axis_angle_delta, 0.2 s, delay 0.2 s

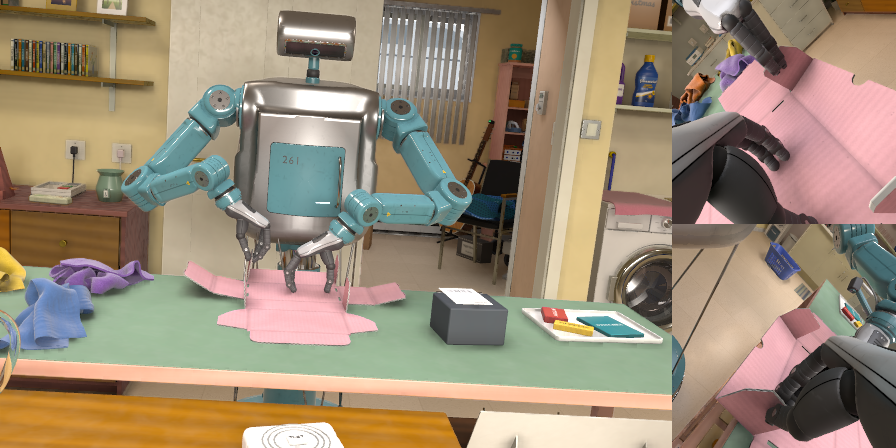R 353 -120 63, 2 0 -100, -1 100 0, 0, tips 15 40 124, 20 52 125, 6 53 125. L 425 23 17, 1 0 -100, -5 100 0, 63, tips 15 -8 124, 21 -87 125, 3 -86 125. Base. Camera 2008 -30 460, -98 6 -18, 5 100 8

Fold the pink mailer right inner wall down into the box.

right position: 3.1 0.1 -0.3; rotation: -0.03 1.00 0.01 14.7; thumb: 0.4 3.0 -1.6; index: -0.1 -2.1 -1.1; middle: -0.1 -1.1 -0.7
left position: -0.3 0.3 -0.8; rotation: 0.80 0.57 -0.16 1.4; gripper: 4.7; thumb: 0.1 -1.3 -0.1; index: 0.0 0.9 0.0; middle: 0.0 0.5 -0.1
base: 0.0 0.0 0.0
